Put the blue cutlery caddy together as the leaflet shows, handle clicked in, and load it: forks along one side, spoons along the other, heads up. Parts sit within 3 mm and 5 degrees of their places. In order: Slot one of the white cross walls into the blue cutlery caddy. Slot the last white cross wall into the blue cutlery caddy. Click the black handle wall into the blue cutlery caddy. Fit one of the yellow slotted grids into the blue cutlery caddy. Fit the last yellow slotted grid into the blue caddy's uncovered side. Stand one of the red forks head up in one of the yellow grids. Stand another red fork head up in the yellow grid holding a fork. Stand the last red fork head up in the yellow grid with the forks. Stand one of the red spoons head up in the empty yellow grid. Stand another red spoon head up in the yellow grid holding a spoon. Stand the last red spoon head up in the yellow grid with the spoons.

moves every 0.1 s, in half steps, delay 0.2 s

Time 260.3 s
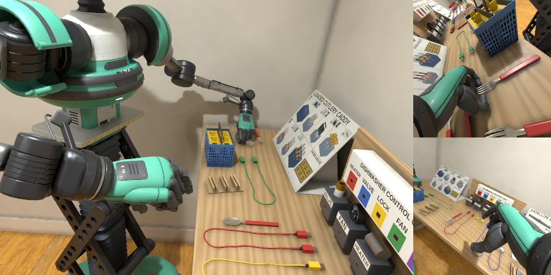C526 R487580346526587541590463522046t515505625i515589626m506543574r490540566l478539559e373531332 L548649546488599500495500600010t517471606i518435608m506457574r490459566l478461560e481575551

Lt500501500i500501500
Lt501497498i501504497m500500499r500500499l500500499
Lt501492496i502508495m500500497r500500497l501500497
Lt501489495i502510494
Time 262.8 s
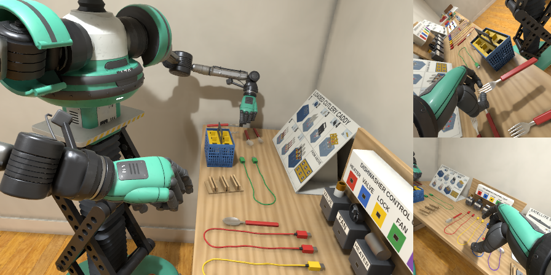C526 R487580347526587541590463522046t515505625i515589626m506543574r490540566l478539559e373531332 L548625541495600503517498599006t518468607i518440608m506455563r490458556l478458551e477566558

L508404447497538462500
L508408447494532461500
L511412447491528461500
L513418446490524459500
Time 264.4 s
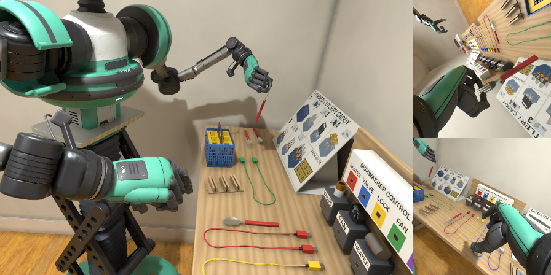C526 R487580346526587541590463522046t515505625i515589626m506543574r490540566l478539559e373531332 L562568489589534470540473588006t518468607i518440608m506455563r490458556l478458551e465583550

hold
hold
B497500504
B489500517
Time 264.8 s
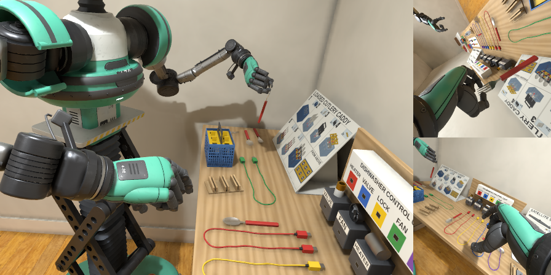C526 R487580347526587541590463522046t515505625i515589626m506543574r490540566l478539559e373531332 L563568488590532470539473588006t518468607i518440608m506455563r490457556l478458550e464585548

B478500536
B468500553
B461500562
B459500565
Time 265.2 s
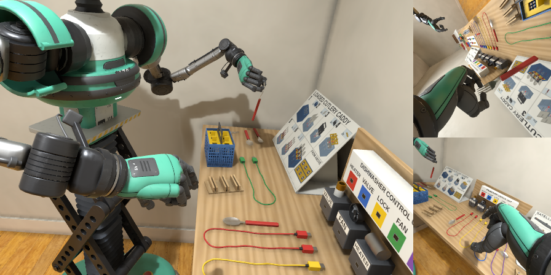C526 R490581352523587543589463528046t515505625i515589626m506543574r490540566l478539559e375531331 L556568499591533476533473590006t518468607i518440608m506455563r490457556l478458550e456585552

B463500560
B471500549
B481500531
hold
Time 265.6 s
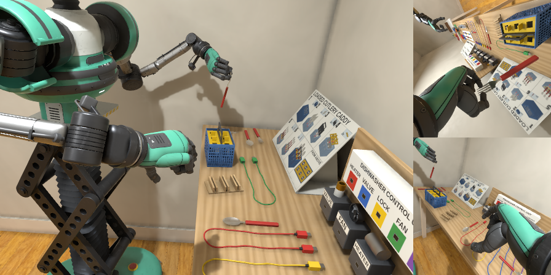C526 R489579373516587546582462543046t515505625i515589626m506543574r490540566l478539559e382531330 L528567528594532492517474595006t518468607i518440608m506455563r490457556l478458550e423585562

hold
hold
hold
hold
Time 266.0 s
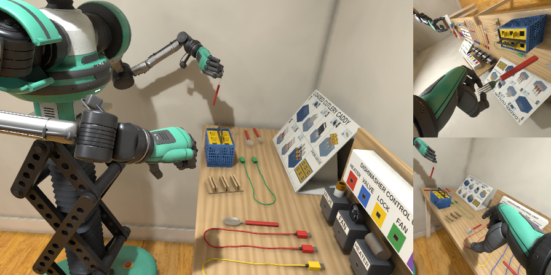C526 R490580375514587547581463546046t515505625i515589626m506543574r490540566l478539559e384531330 L523568533594532496513473595006t518468607i518440608m506455563r490457556l478458550e412585563

hold
hold
hold
hold
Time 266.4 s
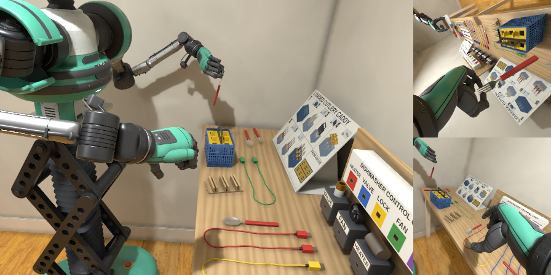C526 R490580376514587547581463546046t515505625i515589626m506543574r490540566l478539559e384531330 L523568533595532496513473595006t518468607i518440608m506455563r490457556l478458550e413585563

L507504488497498495500
L512508475491494487500
L522520457485486477500
L528532444479482471500
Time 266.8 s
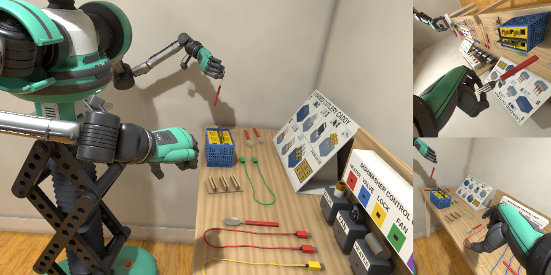C526 R490580376514587547581463546046t515505625i515589626m506543574r490540566l478539559e384531330 L525568531595530496512475596006t518468607i518440608m506455563r490457556l478458550e412586563

L527542439476480470500
L524544446476480475500
L517536460482484483500
L510522475487490492500
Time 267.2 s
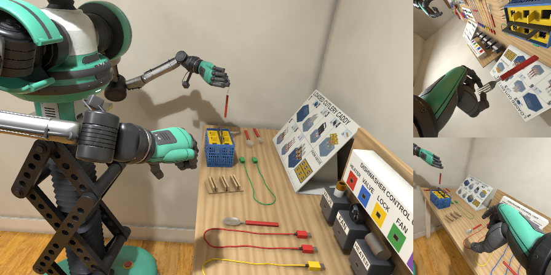C526 R490580376514587547581463546046t515505625i515589626m506543574r490540566l478539559e384531330 L530574521599512505496488599006t518468607i518440608m506455563r490457556l478458550e408595550

L503510491
L501504497497498499500
Lt499489493
hold
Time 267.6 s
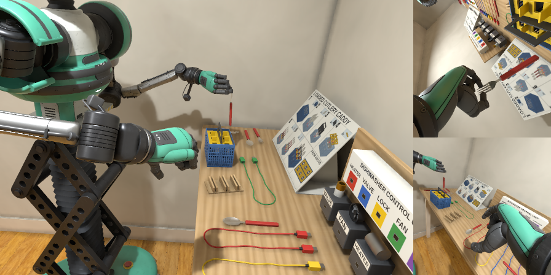C526 R490580376514587547581463546046t515505625i515589626m506543574r490540566l478539559e384531330 L532578517599507511489496599006t518468607i518440608m506455563r490457556l478458550e404600541

L498500501
L492504503501502502500t500492494i502509496
L485510503499504503500t500493495i502508497
L482518502499504506500i501507497
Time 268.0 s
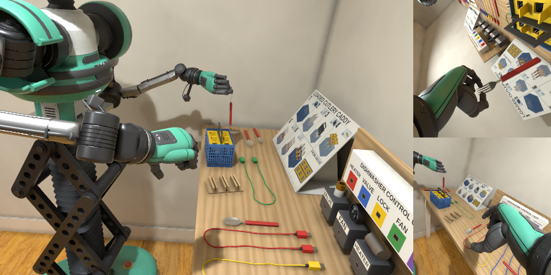C526 R490580376514587547581463546046t515505625i515589626m506543574r490540566l478539559e384531330 L532579517599507511489496599006t517468606i518440608m506455563r490457556l478458550e404600540

L484524501t499494495i500507497
L491524501499502503500
L496522501t500495496
L500512500
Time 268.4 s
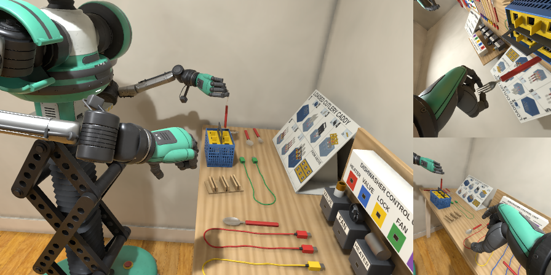C526 R490580376514587547581463546046t515505625i515589626m506543574r490540566l478539559e384531330 L528583517599510509491496600006t516467606i518439608m506455563r490457556l478458550e401599541

L500504500i501507497
L500500500
hold
hold
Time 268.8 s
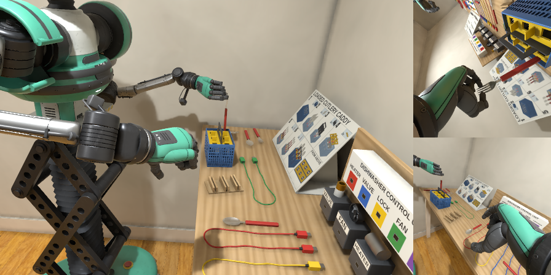C526 R490580376514587547581463546046t515505625i515589626m506543574r490540566l478539559e384531330 L528585517599510508492497600006t517467606i518439608m506455563r490457556l478458550e399599541

L502500499498500501500
L502504499497500502500t500496497
L501510497495500503500
L501518497
L502526499
